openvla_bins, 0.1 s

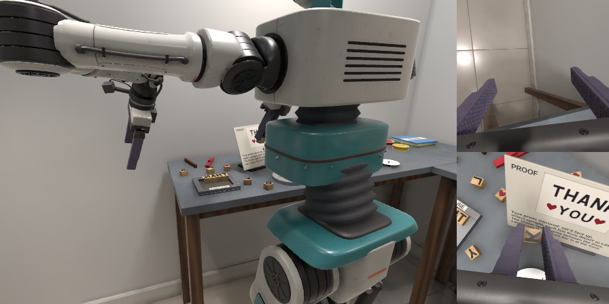R 130 -64 986, -36 77 54, 71 -15 69, 27. L -301 -1 760, -38 77 51, -34 -63 70, 115. Base. Camera 1174, -1 -96 -29

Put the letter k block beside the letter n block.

110 131 118 131 109 119 42 128 128 128 128 128 128 230 128 128 128
